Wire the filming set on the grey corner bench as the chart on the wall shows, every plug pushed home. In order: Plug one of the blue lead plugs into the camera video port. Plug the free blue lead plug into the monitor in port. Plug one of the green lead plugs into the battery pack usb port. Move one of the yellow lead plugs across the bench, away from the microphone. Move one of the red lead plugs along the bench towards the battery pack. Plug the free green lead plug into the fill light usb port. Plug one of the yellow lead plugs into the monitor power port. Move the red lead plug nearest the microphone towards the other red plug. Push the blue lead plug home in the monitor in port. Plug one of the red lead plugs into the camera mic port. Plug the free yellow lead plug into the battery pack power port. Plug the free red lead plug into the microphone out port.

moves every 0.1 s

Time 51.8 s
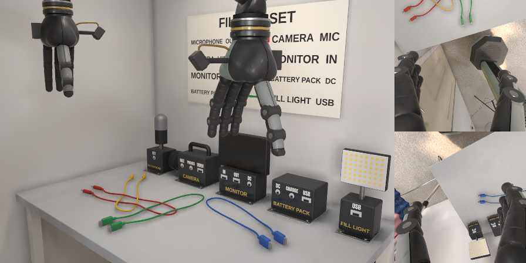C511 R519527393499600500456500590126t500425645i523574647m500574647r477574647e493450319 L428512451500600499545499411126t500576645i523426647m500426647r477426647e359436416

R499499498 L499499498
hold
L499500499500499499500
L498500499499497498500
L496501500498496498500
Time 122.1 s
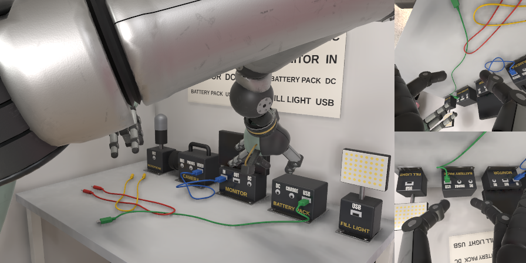C511 R542554446535573559417495555034t500473645i523600631m500525647r477602629e541476337 L464549466526597498505501600049t500540639i523398629m500473631r477400631e370462471

R456467500i500503497 Lt500491488m500506499
R455467502e482474519 Lt500491492m500505500
R453467502i500504496e478472520 Lt500492496
R454467502i500504496r500500499e477474520 Lt500493499m500502500
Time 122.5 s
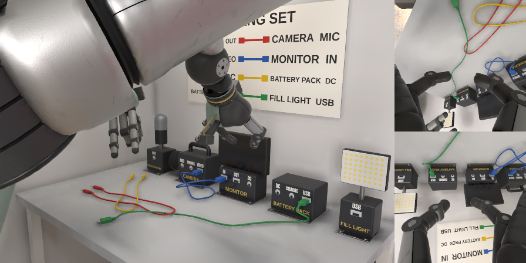C511 R522540447535573559417495555034t500473645i523600632m500525647r477602630e534465343 L464549466526597498505501600032t500529628i523398629m500479631r477400631e370463471

R456469501e477476519 Lt500494501
R470479500r500501499 Lt500496501
R490493499 Lt500496499i500501500m500504498r500498498
R500499499r500503498 Lt500499500i500500499m500500499
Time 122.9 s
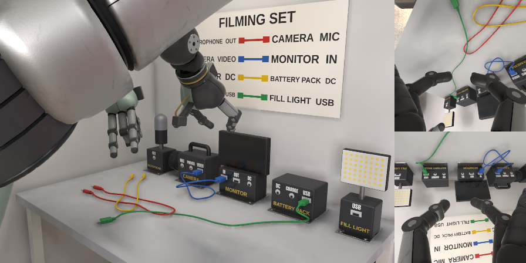C511 R512533448535573558417495556034t500473645i523600632m500525647r477600631e527457348 L463549466526596498505501600026t500524629i523399630m500481630r477400632e371463471

Rr500503497 Lt500497500i500499499m500499500
Rr500502498 Lt500498500m500498501r500496496
Lr500496496
hold
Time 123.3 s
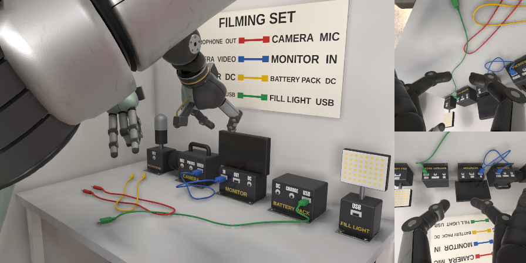C511 R512533448535573558417495556034t500473645i523600632m500525647r477602629e527457348 L464549466526596498505501600025t500523629i523397629m500480631r477400632e370463471

L499499498
L499499498
hold
hold
R500498499 L500498498
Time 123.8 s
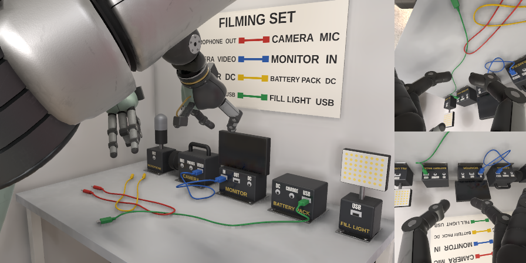C511 R512533448535573558417495556034t500473645i523600632m500525647r477603629e527458348 L463549466526596498505501600025t500522629i523397629m500480631r477400632e370463471

R500494499e500496501 L500494498e503495500
R500487498e500489501 L500487499e503488500
R499481498e500483502 L499481499e503482500
R499477498e500480501 L499476498e502479500
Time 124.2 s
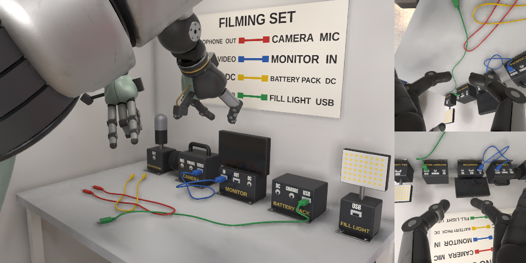C511 R512527448535573558417495556034t500473645i523600632m500525647r477603629e527453348 L463542466526597498505501600025t500522629i523397629m500480631r477400632e370458470

R499473499e500479500 L500473498e502477499
R500474499e500480500 L500475499e503478499
R500478499e500481501 L500478499e503480500
R500480498e500481501 L500479499e503481501
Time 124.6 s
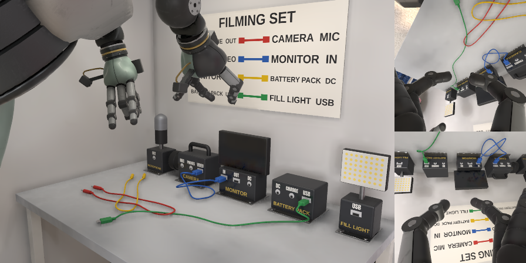C511 R512518448535573558417495556034t500473645i523600632m500525647r477603629e527443348 L463533466526596498505500600025t500522629i523397629m500480631r477400632e370448470

R500479498e500481501 L500479499e503480501
R500478498e501480501 L499478498e503479500
R499477499e500480501 L499477498e502478500
R499478499e500480501 L499478498e503479500
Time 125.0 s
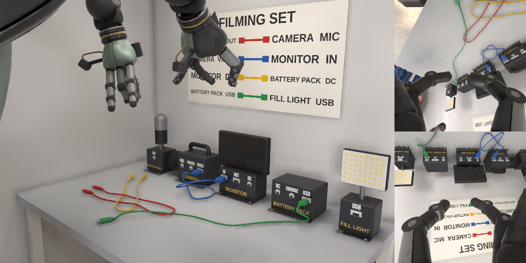C511 R512507448535573558417495556034t500473645i523600632m500525647r477603629e527434348 L463522466526596498505500600025t500522629i523397629m500480631r477400632e370439470

R500480498e500481502 L500480498e503481501
R500479498e501481501 L500479499e503480501
R500479499e501481501 L500478499e503479500
R500479499e500481501 L500478498e503480500
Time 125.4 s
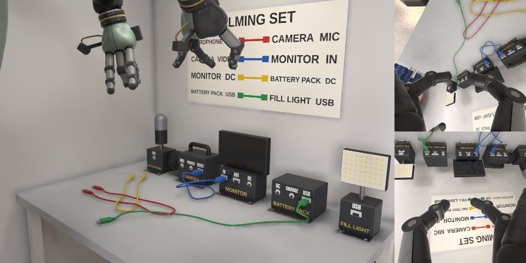C511 R512499448535573558417495556034t500473645i523600632m500525647r477603629e527425348 L463513466526597498505501600025t500522629i523397629m500480631r477400632e370429470

R500482498e500483502 L499482498e503482501
R499486498e501485503 L499487499e504484502
hold
L500498499
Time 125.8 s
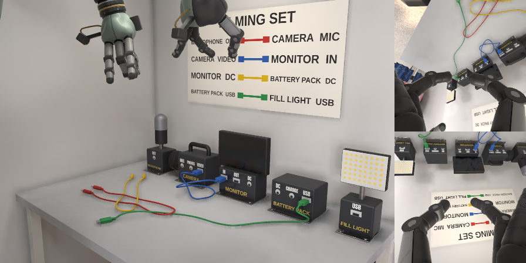C511 R512494448535573558417495556034t500473645i523600632m500525647r477603629e527418348 L463509466526597498505501600025t500522629i523397629m500480631r477400632e370423470

hold
hold
hold
hold
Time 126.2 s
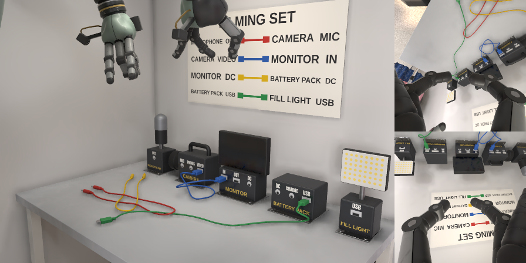C511 R512494448535573558417495556034t500473645i523600632m500525647r477603629e527418348 L463509466526597498505501600025t500522629i523397629m500480631r477400632e370423470

B505495494
B515486482
B527475470
B535467461
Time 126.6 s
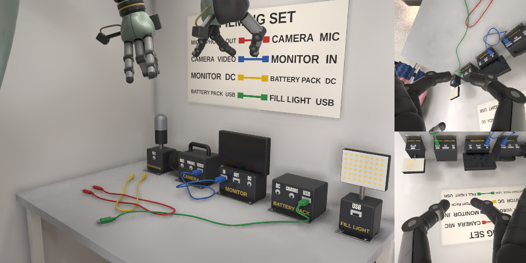C511 R522493444538573557420496560034t500473645i523600632m500525647r477603629e536419343 L475509464527596497510501600025t500522629i523397629m500480631r477400632e385423473

B538463456
B535466459
B528474468
B518484479
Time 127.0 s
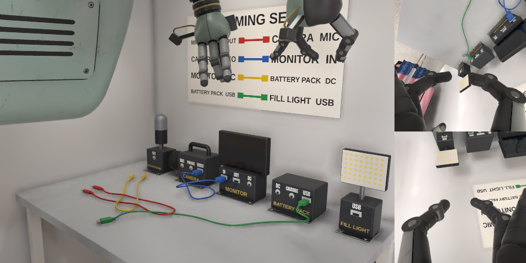C511 R561495429543574552428494569034t500473645i523600632m500525647r477603629e556418328 L516510454524597494522501598025t500522629i523397629m500480631r477400632e421423475

hold
hold
hold
hold
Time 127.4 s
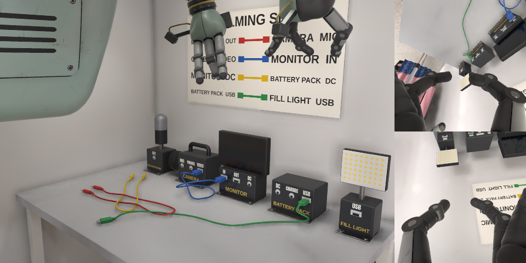C511 R558493428545573551428496569034t500473645i523600632m500525647r477603629e557418327 L513509454526596493523500597025t500522629i523397629m500480631r477400632e424423475

hold
hold
hold
hold
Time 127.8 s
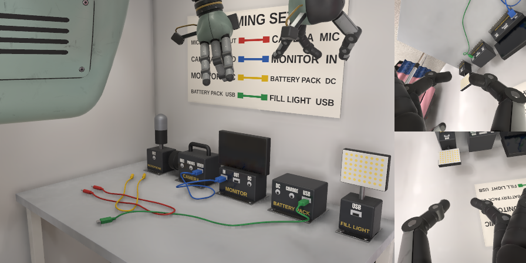C511 R562495427545573551429495570034t500473645i523600632m500525647r477603629e557418327 L517509453525597493523501597025t500522629i523397629m500480631r477400632e425423475

L495498499
hold
L495504505500497500500
L485516518499489502500
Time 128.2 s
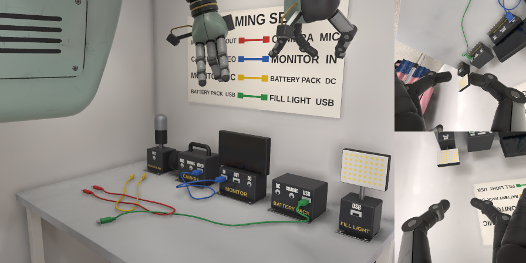C511 R560494428545573551428495570034t500473645i523600632m500525647r477603629e557418327 L514510455526596494521500598025t500522629i523397629m500480631r477400632e424424476

L474525529498482503500
L468527534498480503500
L466527534498480503500
L467528534498480503500e478526509
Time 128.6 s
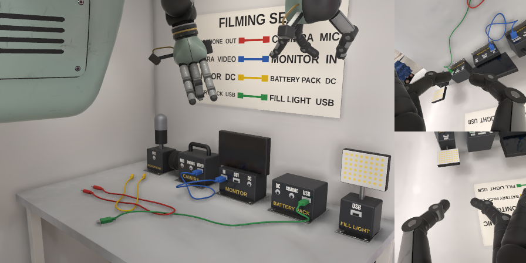C511 R560494428545573551428495570034t500473645i523600632m500525647r477603629e557418327 L500523471521598498489504599025t500522629i523397629m500480631r477400632e414433480

L469527533498480503500
L469527534498479503500
L470527533499480503500
L469528534499480503500
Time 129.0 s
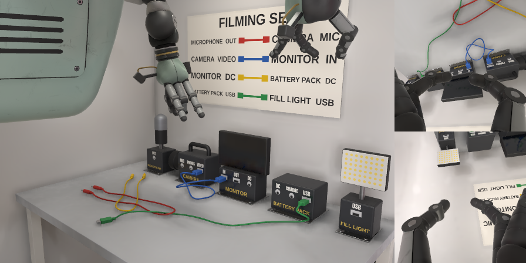C511 R560494428545573551428495570034t500473645i523600632m500525647r477603629e557418327 L487536487517599501459506591025t500522629i523397629m500480631r477400632e404443482

L469528534498479503500e486522502
L469527535498479503500
L468528535498480504500
L469527535499480503500
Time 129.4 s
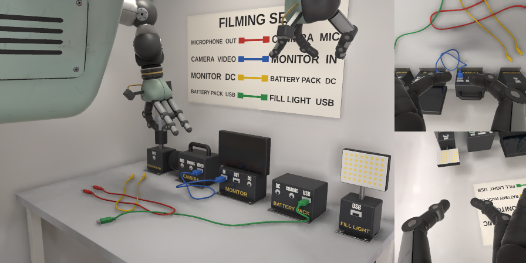C511 R560494428545573551428495570034t500473645i523600632m500525647r477603629e557418327 L473549503511599502433506574025t500522629i523397629m500480631r477400632e397452483

L470527534499480503500e495517501
L469527534498479503500
L469527534498480503500
L470526535499480503500
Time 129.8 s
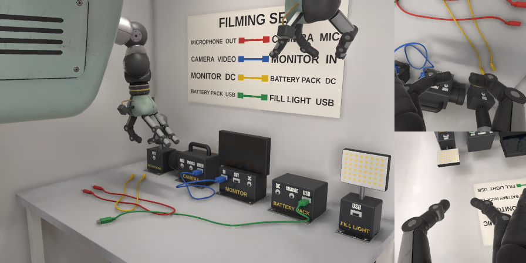C511 R560494428545573551428495570034t500473645i523600632m500525647r477603629e557418326 L459561519506600501413504549025t500522629i523397629m500480631r477400632e396458483

L472526534499481503500
L475526531499483503500
L481526528499485503500
L488526525500489502500
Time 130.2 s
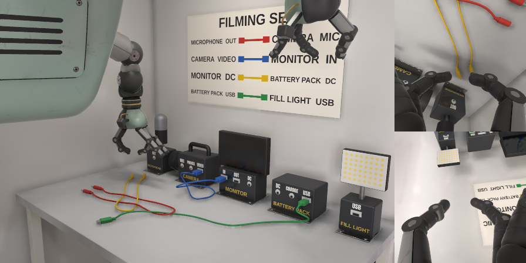C511 R560494428545573551428495570034t500473645i523600632m500525647r477603629e557418326 L449574533501600500404501526025t500522629i523397629m500480631r477400632e402463485

L495526522500492501500
L502525517500495501500
L508525515
L511525514
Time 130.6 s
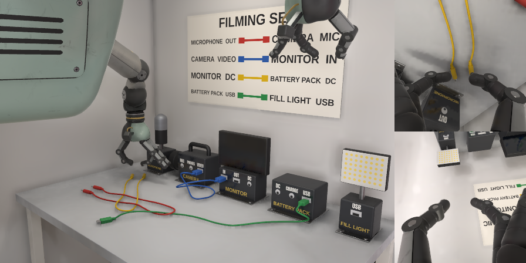C511 R560494428545573551428495570034t500473645i523600632m500525647r477603629e557418326 L450586541500600499402500520025t500522629i523397629m500480631r477400632e416472485

L510520510
L506509504
L501500500
hold
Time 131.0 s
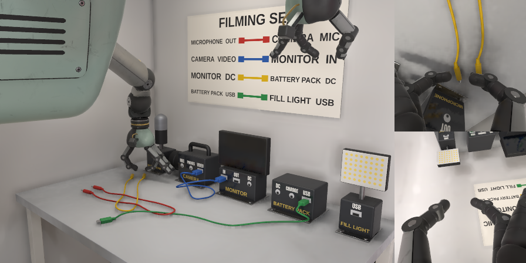C511 R560494428545573551428495570034t500473645i523600632m500525647r477603629e557418326 L453590543500600499402500521025t500522629i523397629m500480631r477400632e424477484

hold
hold
L500499498
L501499498
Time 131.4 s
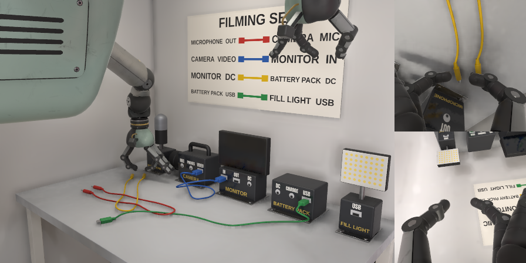C511 R560494428545573551428495570034t500473645i523600632m500525647r477603629e557418326 L453590543500600499402500521025t500522629i523397629m500480631r477400632e424477484

hold
L500498498
hold
hold
L502506503501498500500m500501500r500497497
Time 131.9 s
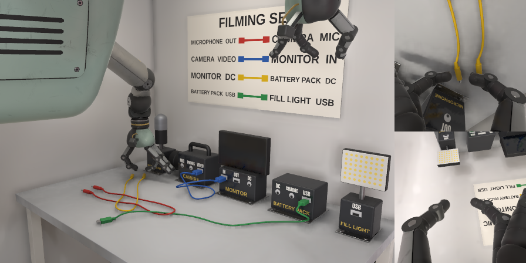C511 R560494428545573551428495570034t500473645i523600632m500525647r477603629e557418326 L453590543500600500402500520025t500522629i523397629m500480631r477400632e424477484

L504513508501496500500
L504515506t500497499i500502502m500505498r500498498
L503511503t500499500i500501500m500501500r500497497
L501506499501499500500t500496500m500504500
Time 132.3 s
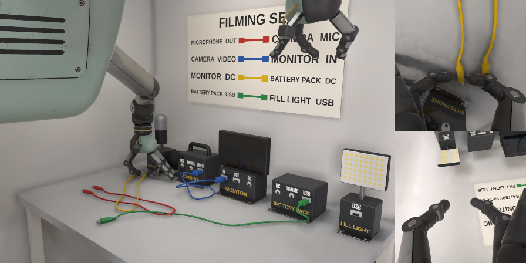C511 R560494428545573551428495570034t500473645i523600632m500525647r477603629e557418326 L454596546500600500401500517021t500521628i523398629m500482630r477401633e433486481

L500505498t500496501m500504501r500496496
Lt500496501
Lt500496501m500505500
Lt500496501m500505500
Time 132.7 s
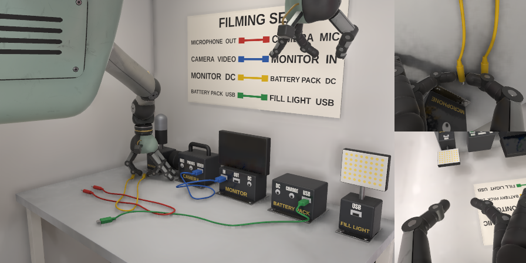C511 R560494427545573551428495570034t500473645i523600632m500525647r477603629e557418327 L455596547499600501401499516012t500517628i523402633m500487631r477402633e435487480

Lt500496501m500505500
Lt500496500m500505500
L498503495t500496500m500505500
L495496493t500501500m500501499
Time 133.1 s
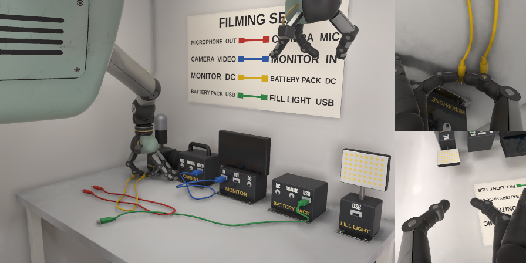C511 R560494427545573551428495570034t500473645i523600632m500525647r477603629e557418327 L455596546499600501401499516005t500513629i523402633m500491631r477402633e434487480

L492488490499500498500t500497499i500497497m500506496r500497497
L492478487t500494496i500499500m500512492r500501500
L492471482t500490494i500503502m500515490r500503503
L491468476500499499500i500505504r500504503
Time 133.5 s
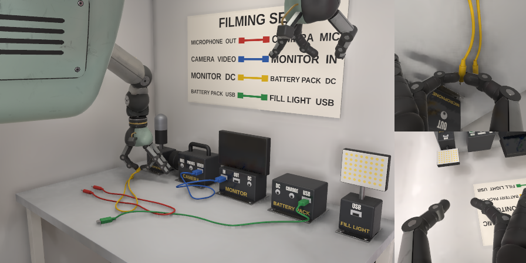C511 R560494428545573551428495570034t500473645i523600632m500525647r477603629e557418326 L451587541500600501401500516005t500514629i523404635m500492630r477406636e419476485

L490467471500497500500t500489493i500506505m500515490r500504503
L488469469499492500500i500507505r500504503
L486470467499487500500i500505503m500515491r500505503
L482470465499483500500i500503502r500503502
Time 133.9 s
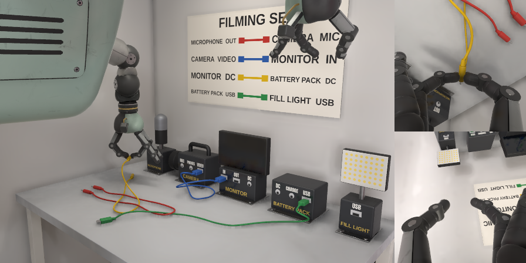C511 R560494428545573551428495570034t500473645i523600632m500525647r477603629e557418326 L446573528500600501400500501005t500514629i523411640m500492630r477411640e398467484

L481470464499480500500i500504502
L480470465499479500500i500505503r500503502
L482472467499481499500i500504502r500502501
L489483479499488500500i500504502
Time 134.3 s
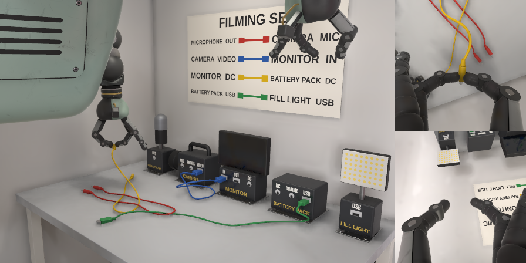C511 R560494427545573551428495570034t500473645i523600632m500525647r477603629e557418326 L437561515501600501404501473005t500514629i523416642m500492631r477414641e379465478

hold
L501499499i500503501r500502501
hold
L500499498500500500500i500503501r500503502
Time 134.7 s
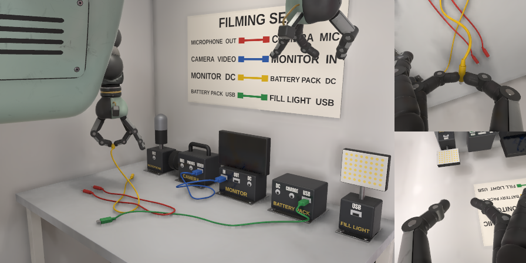C511 R561494428545573551428495570034t500473645i523600632m500525647r477603629e557419326 L438561515500600500404500472005t500514629i523419644m500492631r477415642e379465477

Li500503501r500503502
L498499497500499500500
L490507487500494500500r500500499
L481517475500487500500
